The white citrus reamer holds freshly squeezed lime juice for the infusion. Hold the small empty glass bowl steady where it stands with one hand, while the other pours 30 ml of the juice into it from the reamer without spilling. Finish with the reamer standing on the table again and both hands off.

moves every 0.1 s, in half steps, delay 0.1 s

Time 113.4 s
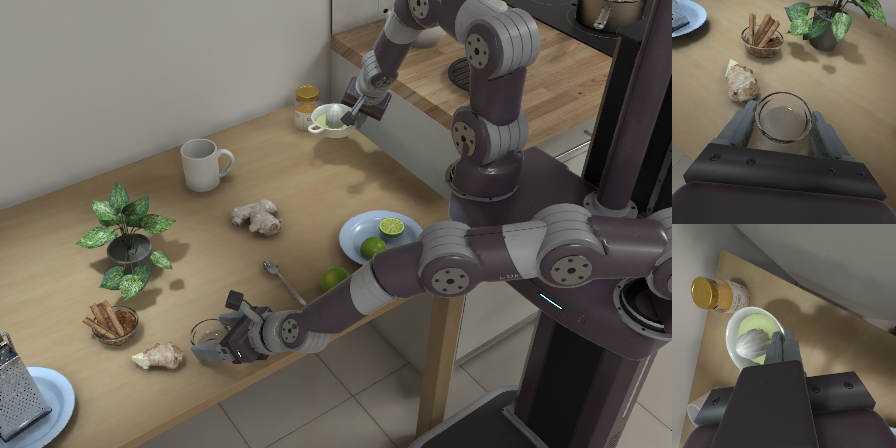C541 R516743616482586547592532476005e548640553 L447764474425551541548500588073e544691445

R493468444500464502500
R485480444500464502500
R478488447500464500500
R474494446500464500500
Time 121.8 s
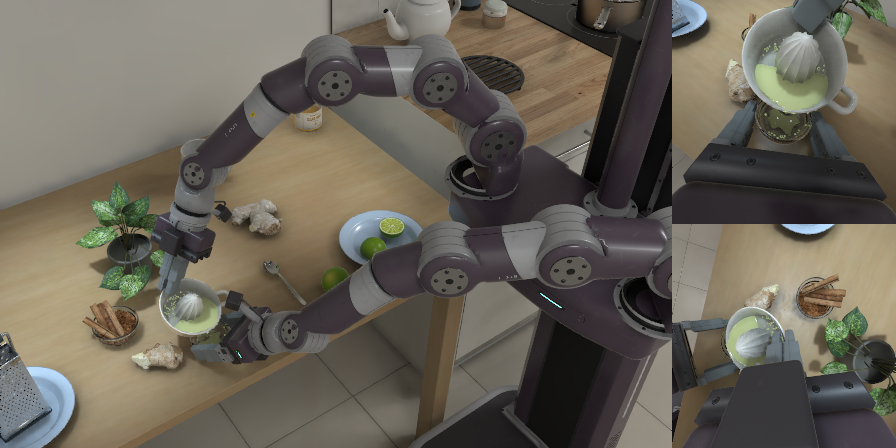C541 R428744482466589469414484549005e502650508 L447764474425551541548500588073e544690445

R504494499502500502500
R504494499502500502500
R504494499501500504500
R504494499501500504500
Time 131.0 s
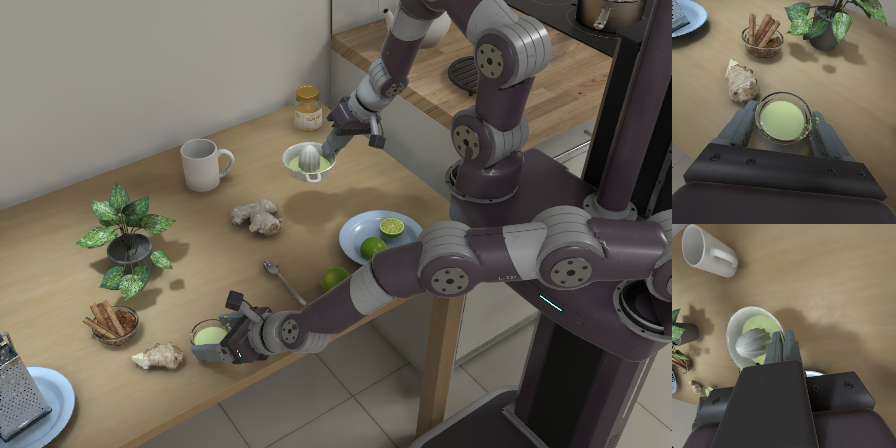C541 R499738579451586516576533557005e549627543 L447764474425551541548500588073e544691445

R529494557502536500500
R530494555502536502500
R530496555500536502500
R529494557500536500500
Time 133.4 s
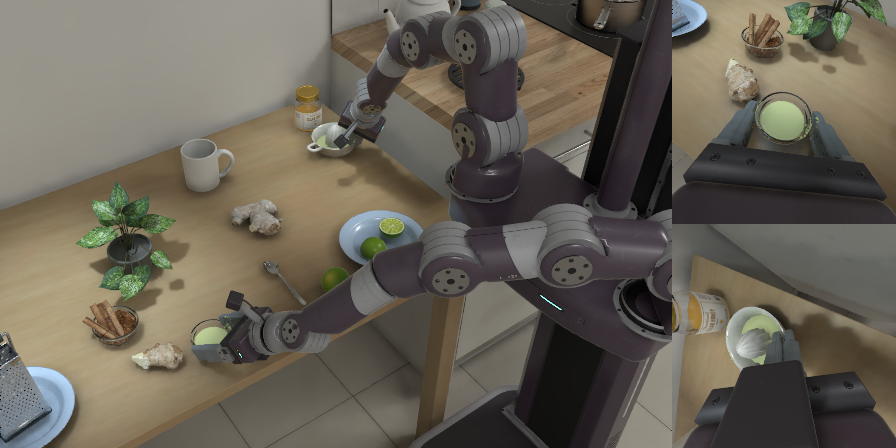C541 R515763625488586550588532466005e546662556 L447764474425551541548500588073e544691445

hold
hold
hold
hold
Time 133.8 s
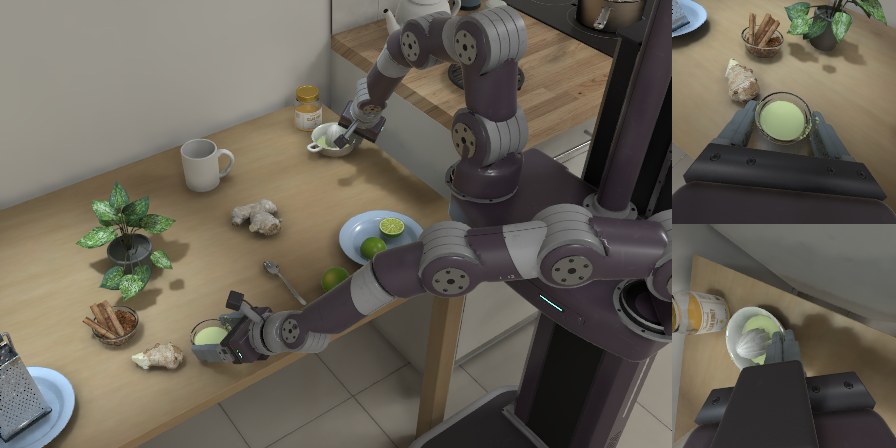C541 R515763625488586550588532466005e546662556 L447764474425551541548500588073e544691445

hold
R502500500502500500518 L502500500500500500521
hold
hold
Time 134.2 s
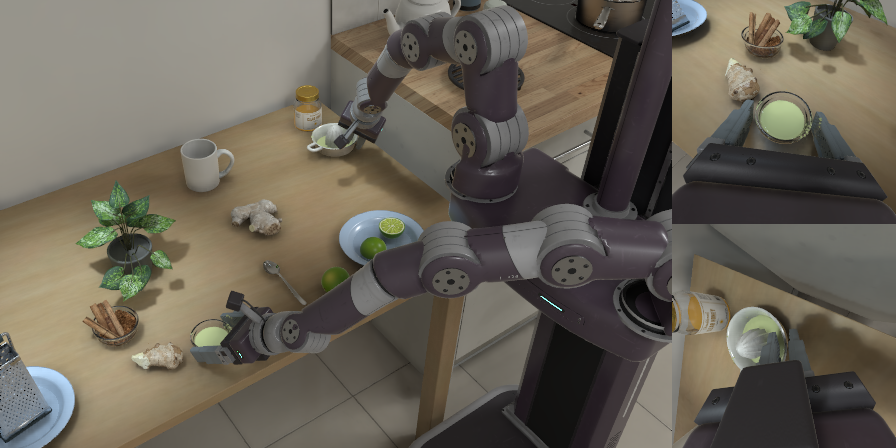C541 R515764625488585551588532466024e546662556 L447765474425551541548500588094e544691445

hold
R502494498 L502494498
R504480493 L514484493
R505460485 L527468485
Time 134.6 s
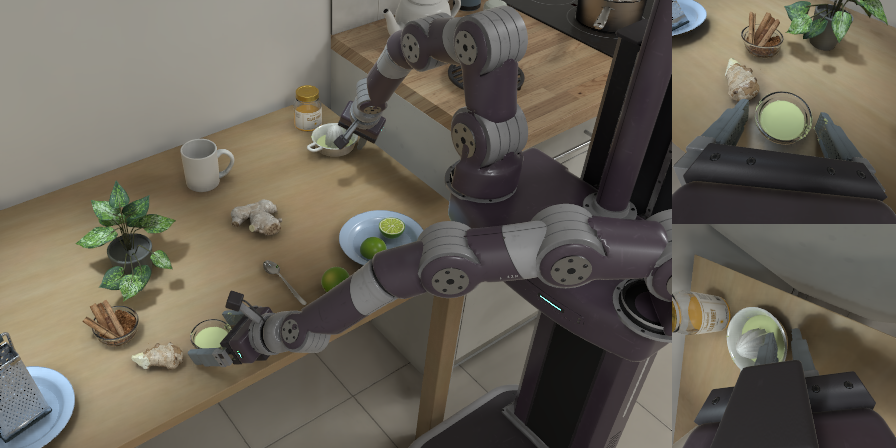C541 R515763625488585551588532466023e546662556 L447764474425551541548500588094e544691445

R507438477 L539450479
R507422473 L548436475
R510414471 L550428475
R510416469 L547426477
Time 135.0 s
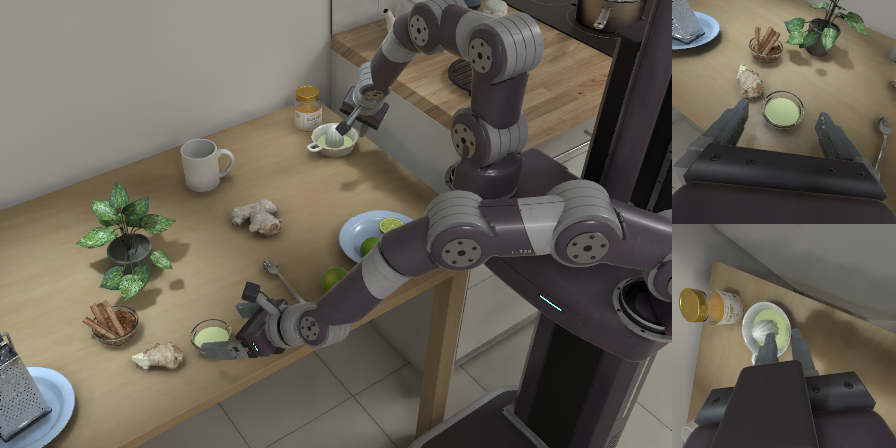C541 R516751621488585551588533467023e548651550 L454755470424551541548500588094e546675443

R509430475 L538438481
R505450483 L529454485
R504472491 L518474493
hold
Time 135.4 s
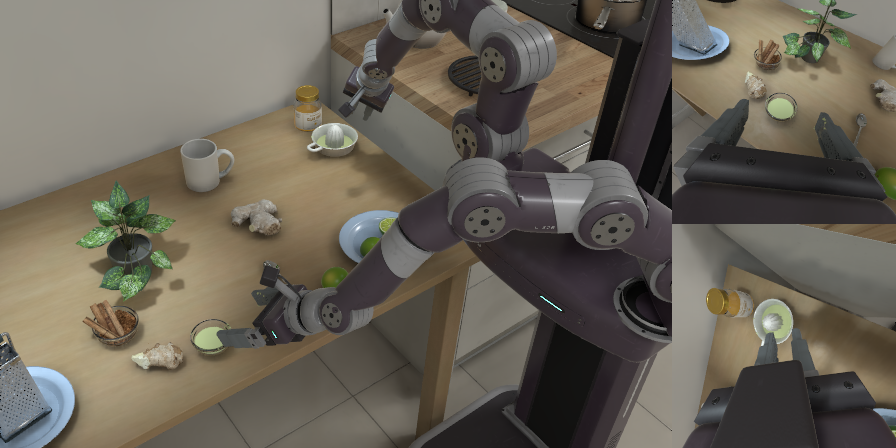C541 R518736615488585551588533467023e551638545 L462742466424551541547500588094e550659440

R502498498
hold
Re500502502 Le492494500
hold
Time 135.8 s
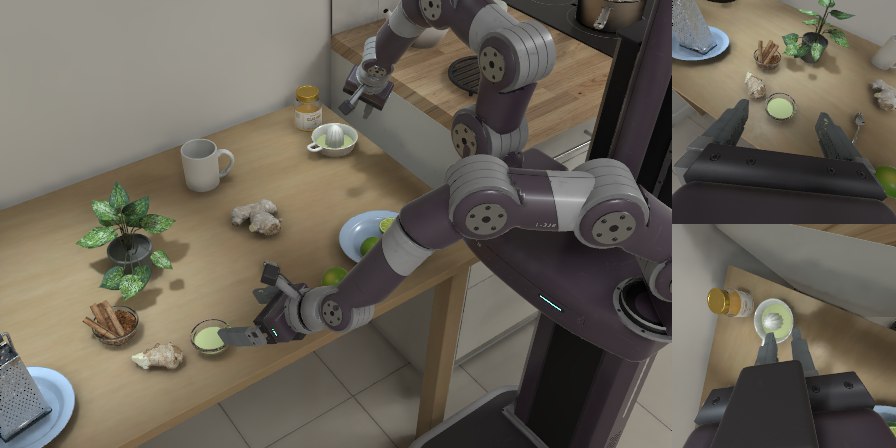C541 R518735615488585551588533466023e551636544 L463741466425551541548500588094e551658440

R502498498
hold
hold
hold
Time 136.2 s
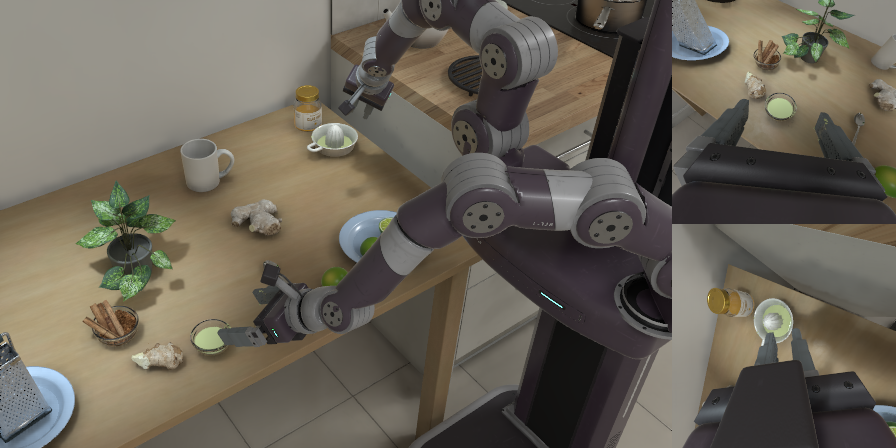C541 R518735615488585551588533466023e551637544 L463741466425551541548500588094e550657440

hold
hold
hold
hold
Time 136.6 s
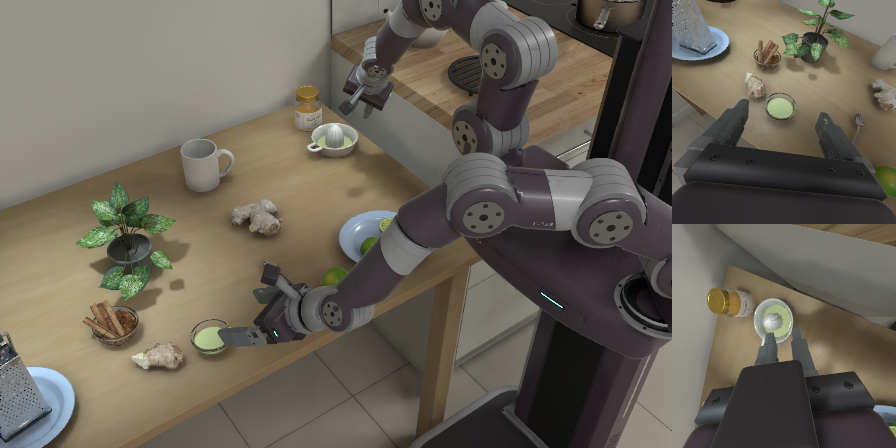C541 R518735615488585551588533466023e551637544 L463741466425551541548500588094e550657440

hold
hold
hold
hold
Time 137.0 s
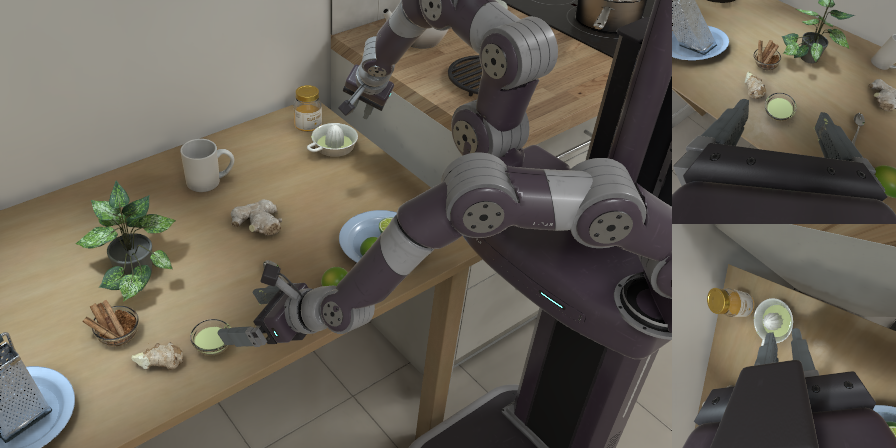C541 R518735615488585551588533466023e551637544 L463741466425551541548500588094e550657440

hold
hold
hold
hold
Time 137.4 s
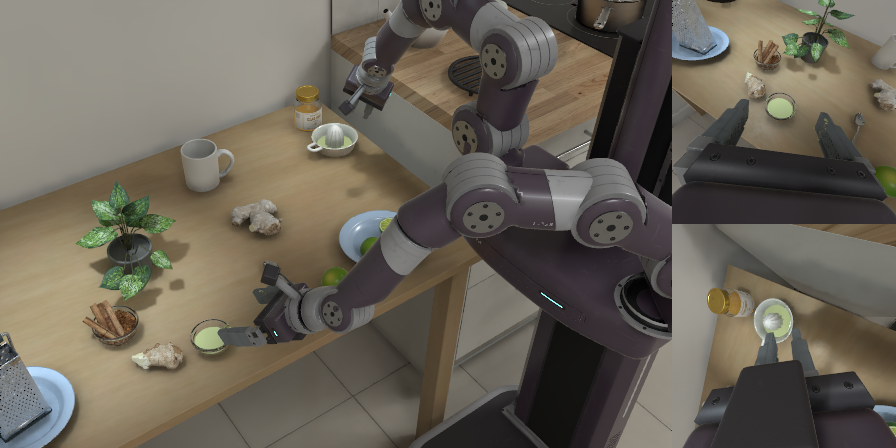C541 R518735615488585551588533466023e551637544 L463741466425551541548500588094e550657440

done
